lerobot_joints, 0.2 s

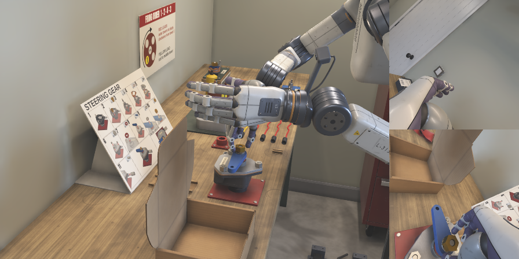R joints 46 22 -85 111 23 -66 45, 407 64 151, 0 -1 -100, 71 71 -1, 22, tips 15 21 124, 16 72 125, 7 43 72, -9 40 64, -22 39 57. L joints -33 18 49 136 54 -24 75, 400 466 458, 91 -40 3, -40 -91 -9, 96, tips 15 12 123, 21 -106 124, 4 -106 125, -13 -107 122, -28 -104 102. Torso joints 927. Base. Camera 199 1282 725, 25 -88 -39, -96 -29 2
{"right_j1.pos": 46.5, "right_j2.pos": 22.3, "right_j3.pos": -84.8, "right_j4.pos": 110.6, "right_j5.pos": 23.0, "right_j6.pos": -65.5, "right_j7.pos": 45.4, "right_grip.pos": 23, "right_thumb_x.pos": 14.9, "right_thumb_y.pos": 20.5, "right_thumb_z.pos": 124.0, "right_index_x.pos": 15.8, "right_index_y.pos": 72.0, "right_index_z.pos": 125.4, "right_middle_x.pos": 6.7, "right_middle_y.pos": 43.2, "right_middle_z.pos": 72.4, "right_ring_x.pos": -9.4, "right_ring_y.pos": 40.1, "right_ring_z.pos": 63.8, "right_little_x.pos": -21.6, "right_little_y.pos": 39.4, "right_little_z.pos": 57.1, "left_j1.pos": -32.6, "left_j2.pos": 18.3, "left_j3.pos": 49.4, "left_j4.pos": 135.5, "left_j5.pos": 54.2, "left_j6.pos": -23.9, "left_j7.pos": 75.2, "left_grip.pos": 100, "left_thumb_x.pos": 15.0, "left_thumb_y.pos": 12.0, "left_thumb_z.pos": 123.1, "left_index_x.pos": 21.1, "left_index_y.pos": -105.6, "left_index_z.pos": 124.2, "left_middle_x.pos": 4.0, "left_middle_y.pos": -106.2, "left_middle_z.pos": 125.3, "left_ring_x.pos": -12.6, "left_ring_y.pos": -106.9, "left_ring_z.pos": 121.5, "left_little_x.pos": -28.2, "left_little_y.pos": -104.4, "left_little_z.pos": 102.2, "t1.pos": 927.4, "forward.pos": 0.0, "left.pos": 0.0, "turn_left.pos": 0.0}

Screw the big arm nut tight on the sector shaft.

{"right_j1.pos": 56.5, "right_j2.pos": 24.9, "right_j3.pos": -91.5, "right_j4.pos": 105.6, "right_j5.pos": 47.0, "right_j6.pos": -48.2, "right_j7.pos": 16.0, "right_grip.pos": 22, "right_thumb_x.pos": 15.2, "right_thumb_y.pos": 21.1, "right_thumb_z.pos": 124.0, "right_index_x.pos": 15.9, "right_index_y.pos": 71.7, "right_index_z.pos": 125.4, "right_middle_x.pos": 6.7, "right_middle_y.pos": 43.3, "right_middle_z.pos": 73.1, "right_ring_x.pos": -10.4, "right_ring_y.pos": 40.1, "right_ring_z.pos": 65.8, "right_little_x.pos": -21.6, "right_little_y.pos": 39.4, "right_little_z.pos": 59.1, "left_j1.pos": -32.6, "left_j2.pos": 18.3, "left_j3.pos": 49.2, "left_j4.pos": 135.4, "left_j5.pos": 54.3, "left_j6.pos": -23.7, "left_j7.pos": 75.1, "left_grip.pos": 100, "left_thumb_x.pos": 15.0, "left_thumb_y.pos": 12.0, "left_thumb_z.pos": 123.1, "left_index_x.pos": 21.1, "left_index_y.pos": -105.6, "left_index_z.pos": 124.2, "left_middle_x.pos": 4.0, "left_middle_y.pos": -106.2, "left_middle_z.pos": 125.3, "left_ring_x.pos": -12.6, "left_ring_y.pos": -106.9, "left_ring_z.pos": 121.5, "left_little_x.pos": -28.2, "left_little_y.pos": -104.4, "left_little_z.pos": 102.2, "t1.pos": 928.3, "forward.pos": 0.0, "left.pos": 0.1, "turn_left.pos": 0.0}
